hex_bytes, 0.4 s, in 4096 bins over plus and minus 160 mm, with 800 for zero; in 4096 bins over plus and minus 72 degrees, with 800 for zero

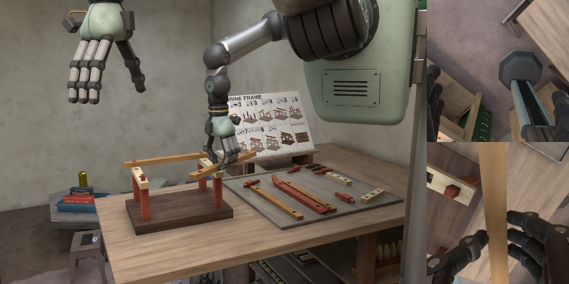R 11 349 1142, 1 100 -1, 79 -2 -61, 19, tips 0 -19 144, 23 18 146, 0 17 146, -23 17 146. L -182 73 712, 0 100 0, 46 0 89, 126, tips 0 76 145, 23 -74 147, 0 -74 147, -23 -74 147. Base. Camera 559, -1 24 97, 100 3 0

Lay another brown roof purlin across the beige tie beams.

5014856D27F97F6A77F8A8008008008008008008008008008008008008007FA801800800800000800800800800800800800800800800800800800800800
